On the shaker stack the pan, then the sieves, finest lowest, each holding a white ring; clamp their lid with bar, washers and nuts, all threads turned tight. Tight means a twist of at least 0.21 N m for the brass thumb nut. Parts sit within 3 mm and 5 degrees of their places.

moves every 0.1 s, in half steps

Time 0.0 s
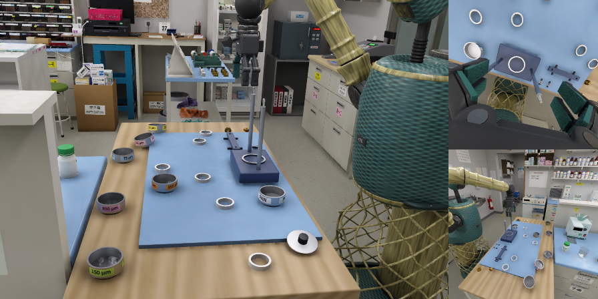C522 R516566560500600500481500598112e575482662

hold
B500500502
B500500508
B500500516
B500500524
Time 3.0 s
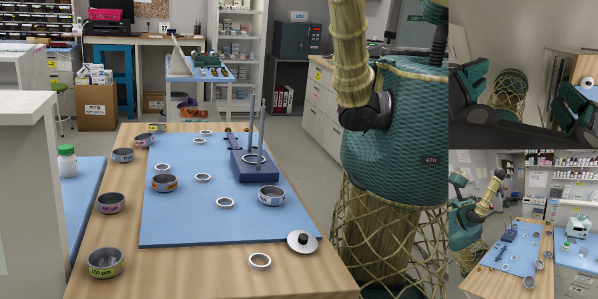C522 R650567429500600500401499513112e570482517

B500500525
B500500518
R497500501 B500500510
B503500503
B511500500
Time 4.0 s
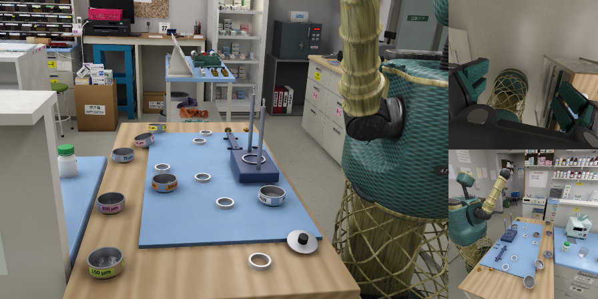C522 R654566405500600500400500508112e572482491

B564500500
B565500500
B563500500
B560500500
B554500500
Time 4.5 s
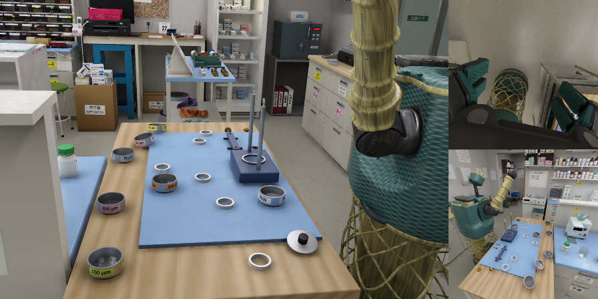C522 R651566371500600500400500508112e569482458

B545500500
B534500500
B523500500
hold
R501498503 B502500496
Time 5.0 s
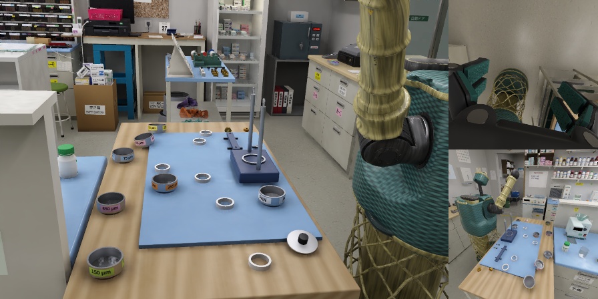C522 R650567357500600501400500508112e568482442

B500500490
B500500482
B499500474
R497500501 B499500466
B500500459
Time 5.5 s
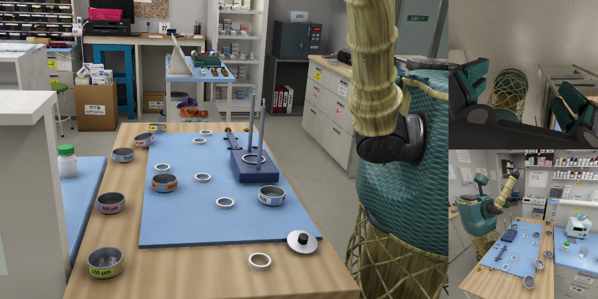C522 R635566360500600500402500517112e562482450

B500500451
B500500445
R499500502 B500500440
R499498502 B500500434
B500500429
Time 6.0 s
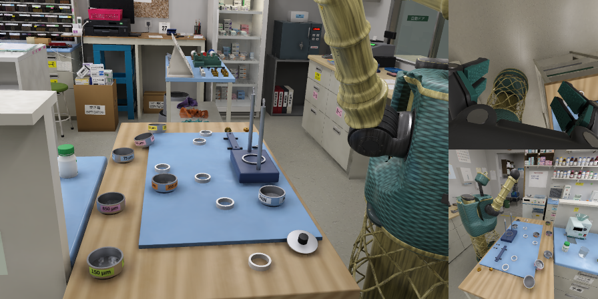C522 R601566371500600500408500539112e550482473

B500500426
B500500422
B500500419
R499498502 B500500417
B500500416
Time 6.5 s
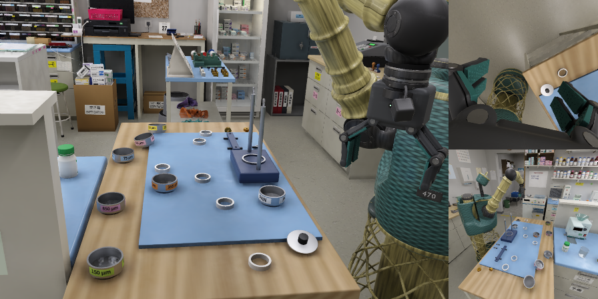C522 R565566394500600501421500562112e543482509

B500500416
B500500417
B500500417
B500500419
B500500422
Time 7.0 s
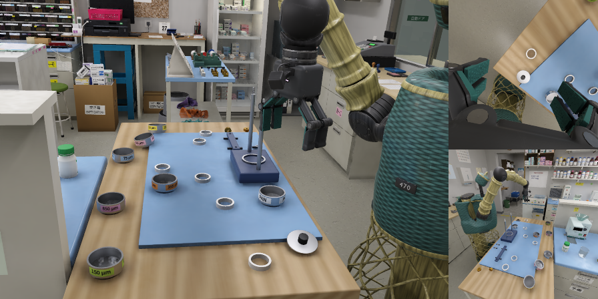C522 R530566436500600500447500585112e547482548

R503500499 B500500426
B500500430
B500500434
B500500439
R501500498 B500500445
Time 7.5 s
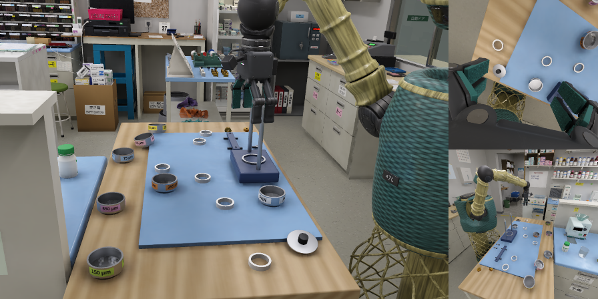C522 R514566472500600500469500595112e559482578

B500500452
B500500459
B500500466
R501500498 B500500474
R501500496 B500500481
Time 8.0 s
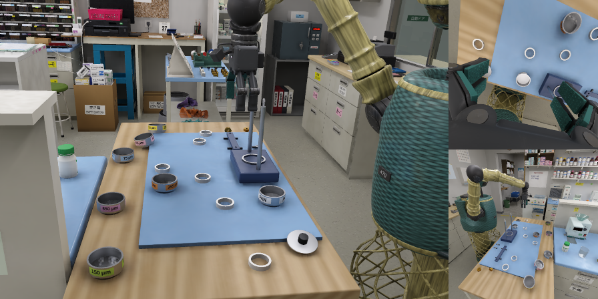C522 R510566492500600500482500598112e569482593

B500500489
R500500496
hold
R501500498
hold
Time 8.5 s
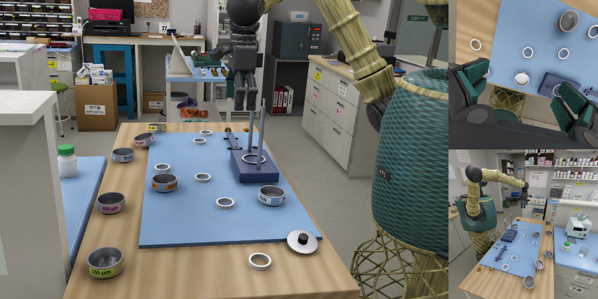C522 R510567494500600500483500599112e571482594

hold
hold
hold
R503508499
R506530500
R512562502501502503500
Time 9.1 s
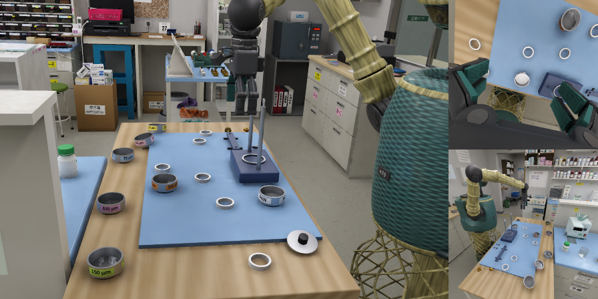C522 R511571494500600500484500599112e570482594

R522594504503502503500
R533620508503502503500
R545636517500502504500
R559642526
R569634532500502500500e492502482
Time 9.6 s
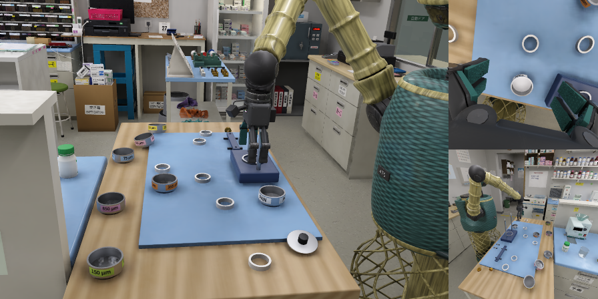C522 R522605499497600502485498599112e569482589

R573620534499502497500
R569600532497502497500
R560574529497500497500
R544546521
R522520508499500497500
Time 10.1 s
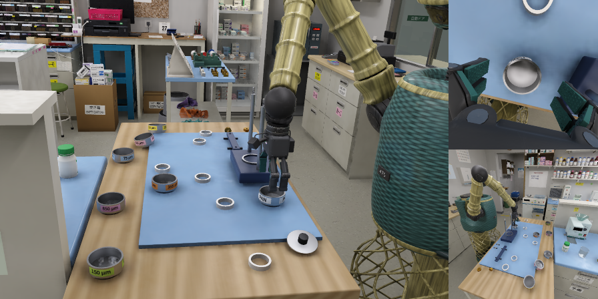C522 R538626506499600500486500599112e568482584

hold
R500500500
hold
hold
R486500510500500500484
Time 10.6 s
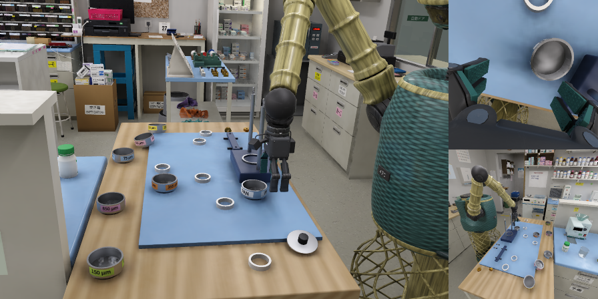C522 R537627506500600500486500599112e567483585

R471500521
R457500529
R452498531e487516536
R460498528e489514530
R473500522e493510519
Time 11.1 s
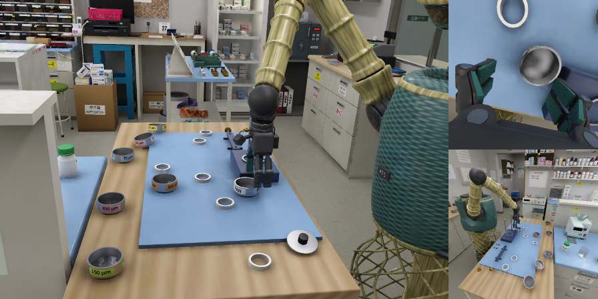C522 R527627514501600500486500599096e564486592

R486500510e497504507
hold
hold
hold
R497498503502504501500
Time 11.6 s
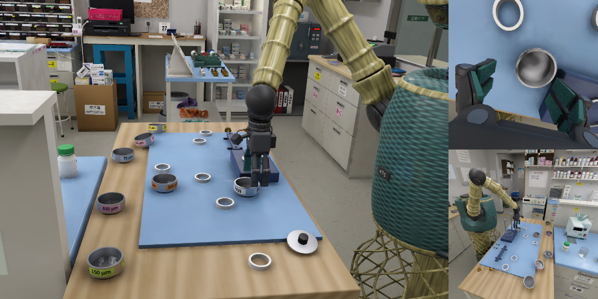C522 R526627514500600500487500599096e564487593

R492498505500510500500
R494500504500518500500
R497500503500524500500
R498500499500530500500e511488481
R498500499500534500500
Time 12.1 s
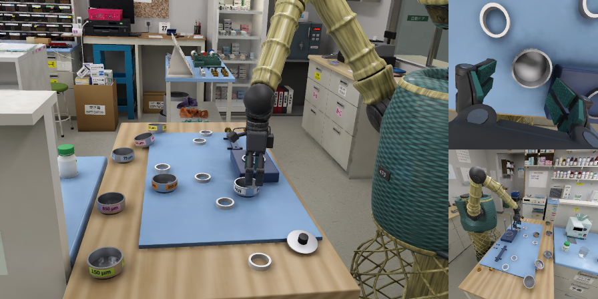C522 R524627515500600500508500600096e566485590

R499500502500536500500
R499498502500536500500e513486477
R500498500500536500500
R497500501500536500500
R497500501500534500500
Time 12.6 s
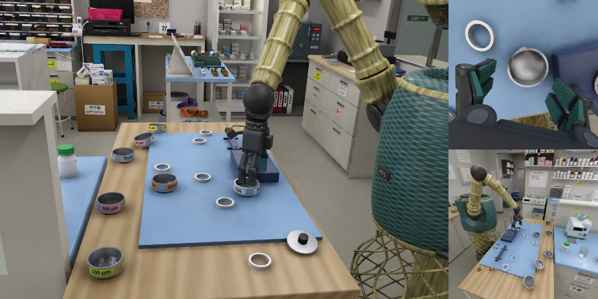C522 R524627516500600500541500591096e570481584

R498500499500534500500e514488475
R499500502500536500500
R497500501500536500500
R497498501502536501500e514490473
R500500500502534501500
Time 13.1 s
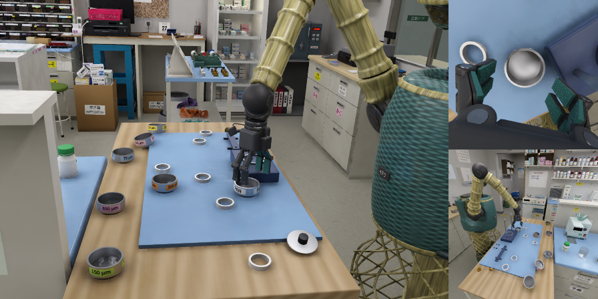C522 R523626516500600501569500573096e574477576

R499500502500534500500
R497500501500536500500
R497498501500536500500
R498498499500534500500
R499500502500530500500
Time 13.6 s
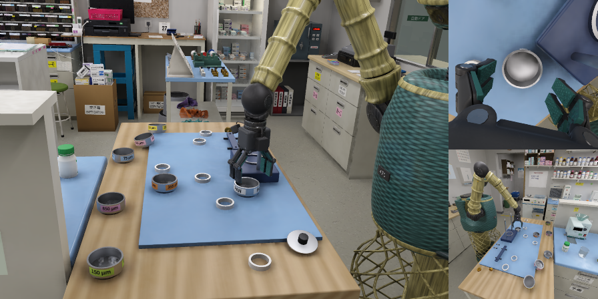C522 R523626516500600500589500546096e578475568

R497500503500524500500
R491500507500514500500e497500501
R485500511
R488500508
hold
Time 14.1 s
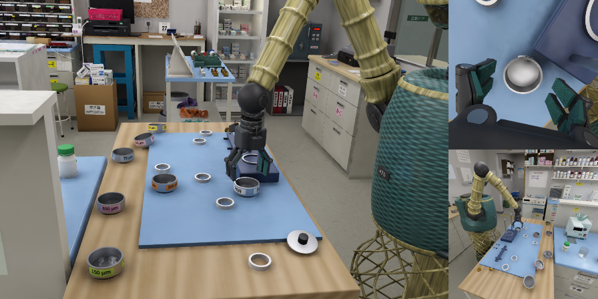C522 R520627518500600500592500539096e577475568

R501500498
hold
R500502500500500500496
R500512500
R502522501
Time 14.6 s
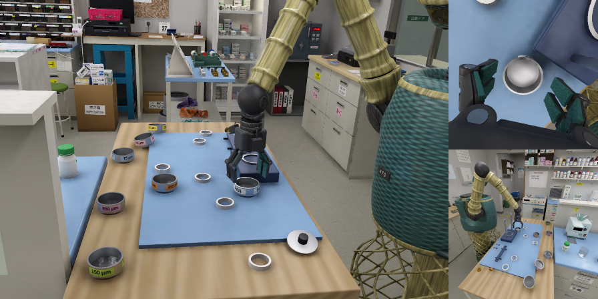C522 R520628518500600500592500539092e577475567

R500528500
R500530500
R501524498
R501516498
R500508500
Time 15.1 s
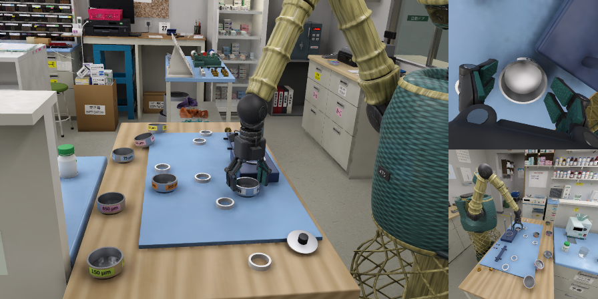C522 R520635518500600501592500539092e573478563

hold
hold
R500500500499500502475
hold
R500500500500500500500
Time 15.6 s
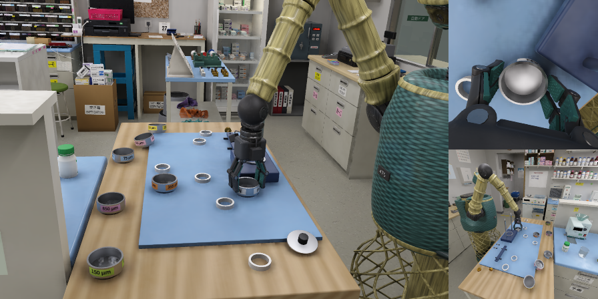C522 R520635518499600500592501539075e573478563

hold
R500496500
R501482498
R501462498500498500500e520488527
R497446501500488500500
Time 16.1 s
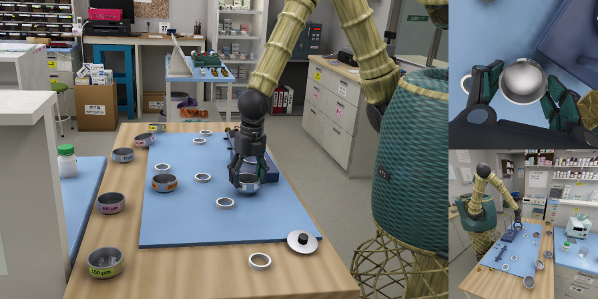C522 R520629518500600500592500540075e575476565

R492438505500478500500
R481440510500470500500
R473450515500466500500
R462466522500464500500e486514565
R453482527500464500500e472524562
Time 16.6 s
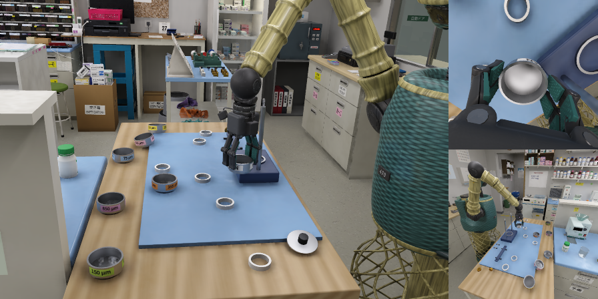C522 R513617522500600500575500566075e577476581

R451494533500464500500e467528558
R456500537502462501500e470530557
R463500542502462501500
R468502546500462500500
R474502548500462500500
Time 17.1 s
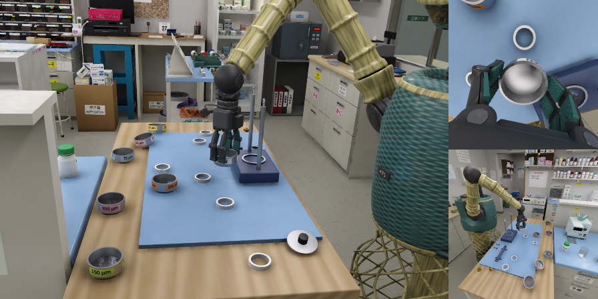C522 R502617534500600500548500588075e570484598

R478502552502462501500
R484500554502462501500e498526568
R492500557500462500500e502528574
R507502556500464500500e514524571
R523500552502464501500e521518568
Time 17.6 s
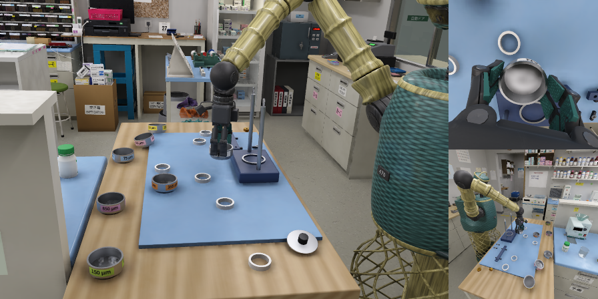C522 R501618548500600500514500599075e570491617

R541498543502462501500e531512565
R553498535500464500500e538508559
R561500525500472500500e537506548
R559498518500480500500e536502539
R550498510501488498500e528498523
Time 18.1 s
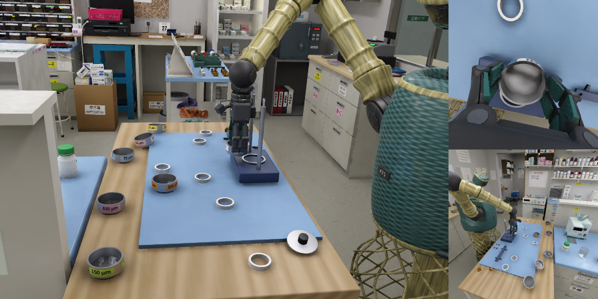C522 R515618556499600500487500599075e580493632

R537500505501496498500e519496511
R518500503e511496504
Re504500501
hold
hold
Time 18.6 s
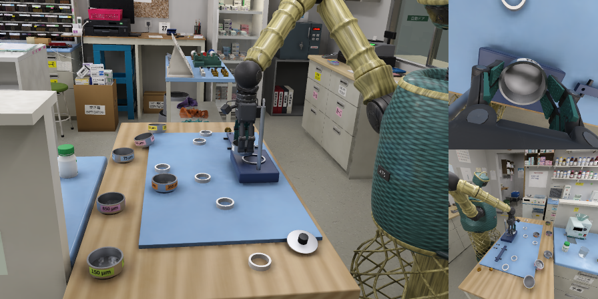C522 R518618557500600500487500599075e582493634

R513500499501500503500
R528500500500500504500
R536502501499500508500
R538506501499500508500e527490508
R532514501500500506500
